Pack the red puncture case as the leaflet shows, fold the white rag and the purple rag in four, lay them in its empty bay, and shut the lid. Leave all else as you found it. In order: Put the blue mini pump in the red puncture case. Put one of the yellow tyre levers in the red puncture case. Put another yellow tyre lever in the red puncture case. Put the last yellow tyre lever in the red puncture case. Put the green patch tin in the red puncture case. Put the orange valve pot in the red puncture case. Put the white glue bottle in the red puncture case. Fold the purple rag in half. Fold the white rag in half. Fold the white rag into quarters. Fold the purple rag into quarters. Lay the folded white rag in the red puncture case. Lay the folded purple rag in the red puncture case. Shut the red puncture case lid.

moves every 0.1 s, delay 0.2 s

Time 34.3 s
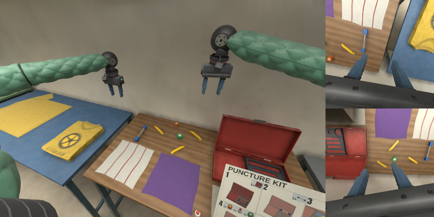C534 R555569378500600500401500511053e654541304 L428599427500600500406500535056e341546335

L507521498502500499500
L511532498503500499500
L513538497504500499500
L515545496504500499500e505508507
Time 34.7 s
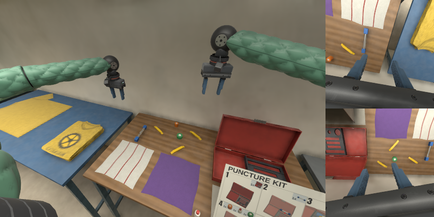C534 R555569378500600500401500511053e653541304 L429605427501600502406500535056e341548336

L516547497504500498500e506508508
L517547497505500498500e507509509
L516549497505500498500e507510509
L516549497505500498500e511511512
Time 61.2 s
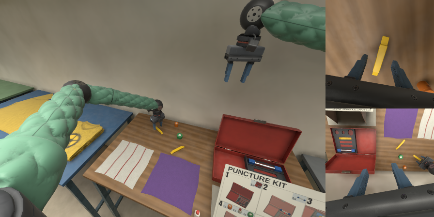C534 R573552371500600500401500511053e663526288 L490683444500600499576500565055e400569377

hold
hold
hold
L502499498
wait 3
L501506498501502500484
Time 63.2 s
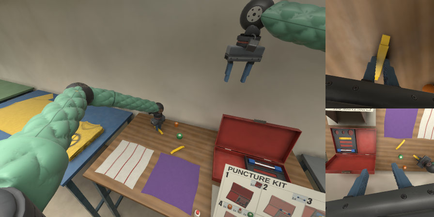C534 R573552371500600500401500511053e663526288 L491689443500600501578500562017e402572378

L501489497e502493501
L504478493
L511475482500498500500
L519479469499497500500
L526484461500497500500e504492502
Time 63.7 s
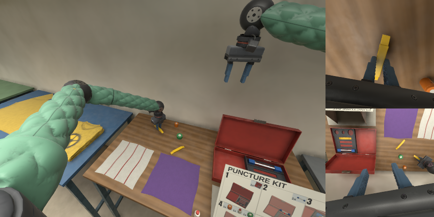C534 R573552371500600500401500511053e663526288 L492683441500600501578500563017e401569377

L529489457500496500500e510492504
L531492454499496500500e511494504
L530491454499496500500e515497505
L530492453500496500500e516499505
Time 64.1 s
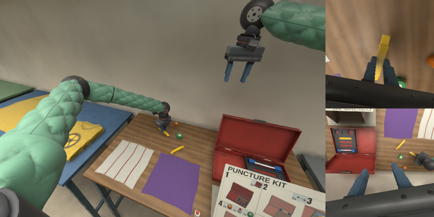C534 R573552371500600500401500511053e663526288 L503676424500600501574499567017e401563378

L530492454500496500500e516498505
L530494453499496500500e520499506
L530492456499496500500e521498506
L531492457500496500500e524501506
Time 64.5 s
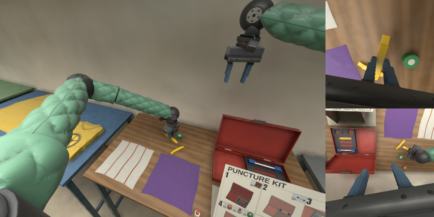C534 R573552371500600500401500511053e663526288 L517673405500600501570500571017e406562380

L534493456500496500500e529500507
L536494458500496500500e533502507
L537495461500496500500e535504507
L540495462500496500500e541504506
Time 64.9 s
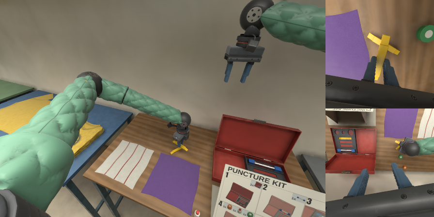C534 R573552371500600500401500511053e663526288 L531670386500600501566500576017e416560382

L541497463499496500500e544505505
L543495468500495499500e545505503
Re499504502 L544500468500495499500e547510502
L546498472500496499500e550507500
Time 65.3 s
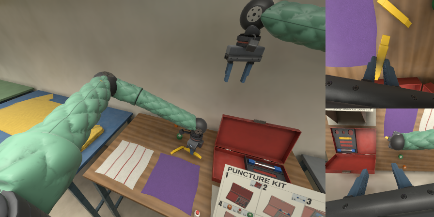C534 R573552371500600500401500511053e663526288 L548668370499600500560500580017e433561385

L547501474500496500500e551511498
L550499478500496500500e551508496
L549502480500496500500e549510494
L551502483500496499500e552512491
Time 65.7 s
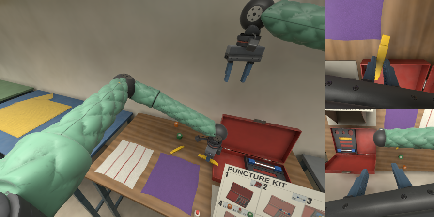C534 R573552371500600500401500511053e663526288 L569667359499600500555500584017e454564385

L551504485500496499500e551511489
L552504488500496499500
L553504490500496499500
L552505491500495499500
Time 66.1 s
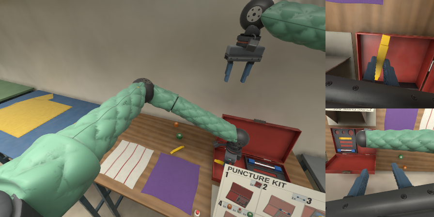C534 R573552371500600500401500511053e663526288 L592669352499600500550501587017e476568382

L552506492501495500500e548512480
L552505493501496500500e550510477
L552504492501497499500e549512475
L551505492500496499500e546514473
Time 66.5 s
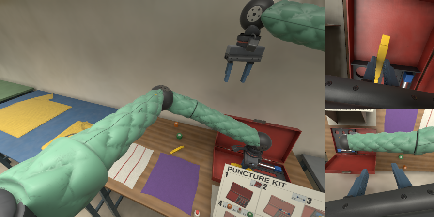C534 R573552371500600500401500511053e663526288 L615671348499600500543501590017e497573374

L551505493500496499500e546515470
L548506493501496499500e545517468
L541508494501497499500e537515470
L530511496501498499500
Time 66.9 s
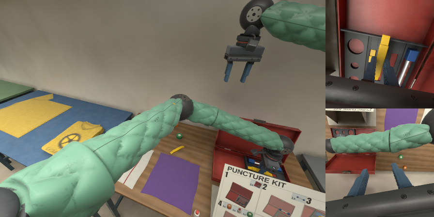C534 R573552371500600500401500511053e662526288 L638674345499600499538501592017e518578363

L517512498
L507508499
hold
hold
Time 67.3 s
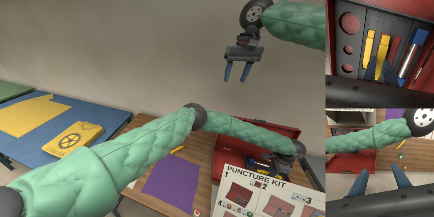C534 R573552371500600500401500511053e662526289 L650678344499600500536500593017e530584352

hold
L499500500500499500500
L498501500
L498508499
L498515499
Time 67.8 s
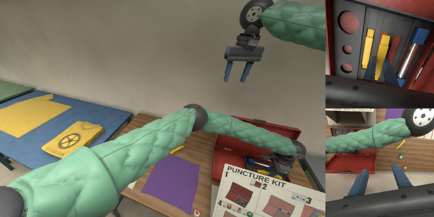C534 R573552371500600500401500511053e662526289 L650678344500600500535500594017e530584352

L498517500
L498515500
L498513499500500499500
L498509499e503506496
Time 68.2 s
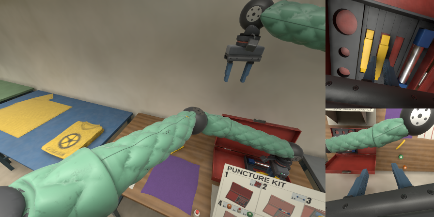C534 R573552371500600500401500511053e662526289 L650684344500600500535500594017e531588351

L499504500
hold
hold
hold
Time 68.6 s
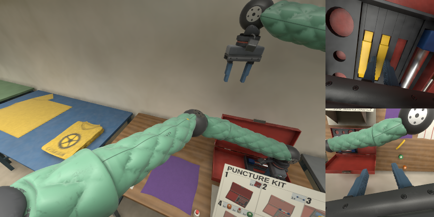C534 R573552371500600500401500511053e662526289 L650688344500600500535500594017e531590350

L499500499500500499510
L499500499500500499507
hold
hold
hold
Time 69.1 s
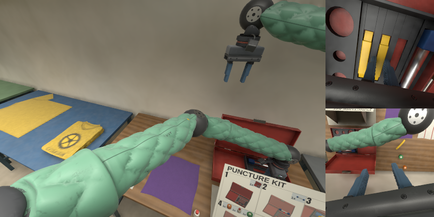C534 R573552371500600500401500511053e662526289 L650688344500600500535500594018e531590350

hold
hold
R497498510500501500500 L499489499
R495495522500503500500 L498478499
R493493534500505499500 L495468500
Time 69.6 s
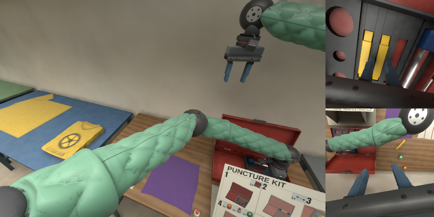C534 R573552371500600500401500511053e662526289 L650688344500600500535500594024e531590350

R492492541500506499500 L489464500e491478513
R491491547501507500500 L475463500e480474522
R492490550501507500500 L462466498e469476528
R491490551501507500500 L454468498e462477530
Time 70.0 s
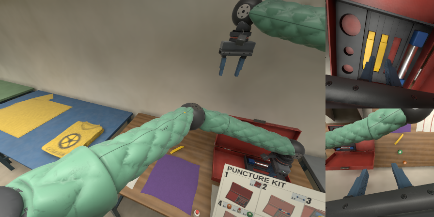C534 R571549385500600499401500517053e654524297 L648676344501600500535500594024e528582355

R490493550501507499500 L453469498e462479527
R488505545501509499500 L453469497e460479525
R485519537501510500500 L453470497e461478522
R484535520500510500500 L454470498e462480519
